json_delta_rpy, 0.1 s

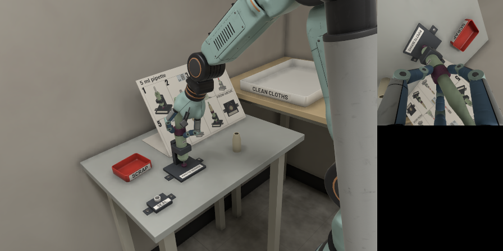R 486 -36 917, 49 -1 -87, 87 0 49, 34, tips 0 -24 146, 21 13 146, -23 13 147. Base. Camera -105 541 1351, 62 -64 -46, -75 -65 -10

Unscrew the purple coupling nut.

{"arm": {"position": {"x": 0.2, "y": -0.5, "z": -0.5}, "rotation": {"roll": 0.2, "pitch": 0.0, "yaw": 6.5}, "grip": 0.14, "middle": {"middle_x": -0.6, "middle_y": 1.1, "middle_z": 0.0}}}
